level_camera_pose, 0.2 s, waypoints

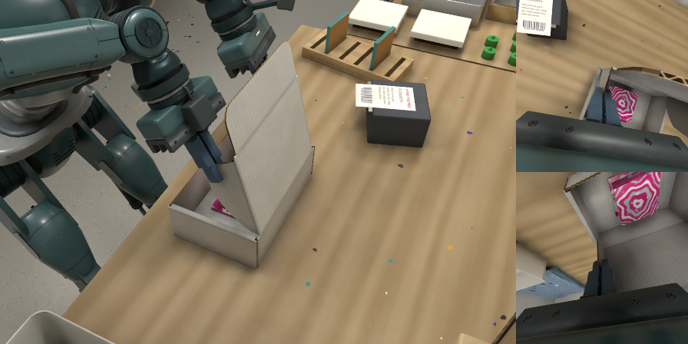R -60 482 476, 42 88 -24, 55 -4 83, 2. L 26 482 653, 46 87 -18, -30 -4 -95, 2. Base. Camera 660, 0 71 70, 100 0 0
R485621369542588476555496583002 L507620413546587482470496405002 B500500500

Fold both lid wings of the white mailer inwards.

R481626370551581473552495585004 L503625415558578475467495406004
